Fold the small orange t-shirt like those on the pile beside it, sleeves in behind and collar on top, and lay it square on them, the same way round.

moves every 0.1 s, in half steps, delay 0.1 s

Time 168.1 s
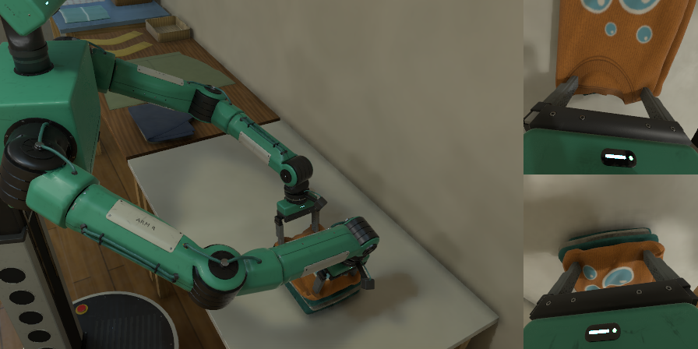C538 R561744444490598518415501448110e486674386 L539744481511598482414500448110e465676555

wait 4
R496500502 L498500502
R496502502
hold
R498502502
L498500502
R496500502
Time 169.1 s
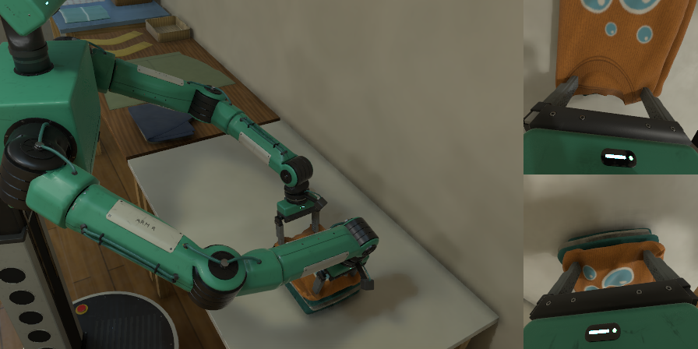C538 R560744444490598518415501448110e486674386 L539744481511598482414500448110e465676555

R496500502 L498500500
R496502502
L496500502
R498502502 L498500502
L498500502
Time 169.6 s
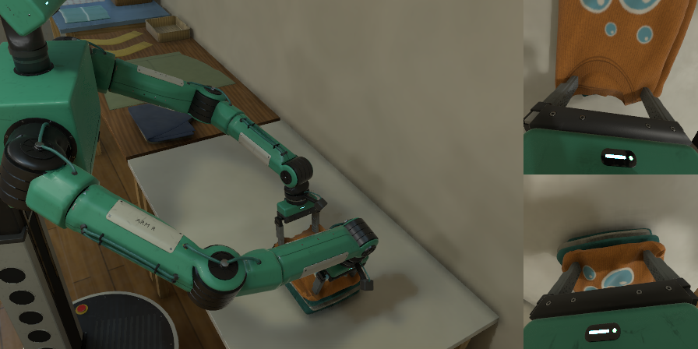C538 R560745444490598518415501448110e486674386 L539745481511598482414500448110e465676555

hold
R496502502 L498500502
hold
L498500500
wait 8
R498498502 L498494502
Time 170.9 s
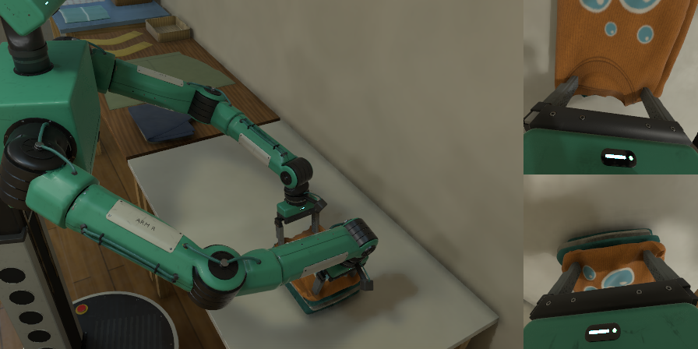C538 R560745444490598518415501448110e486674386 L539745480511598482414500448110e465677554

R498492500 L496488504
R498484498 L496482506
R500478496498500502500 L496476508
R500470496 L496470508
R498464498 L494466508502498500500
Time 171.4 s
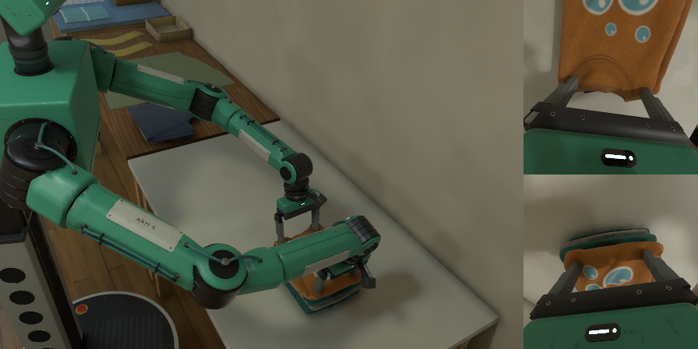C538 R561741443489598518415500448110e487672386 L538740482511598482414500448110e465675557

R498460496 L494462504
R498458498 L494460502
R498456500502502496500 L494456502502500496500
R496454502504500492500 L494456504504500492500
R492452502507500488500 L490454502506500490500
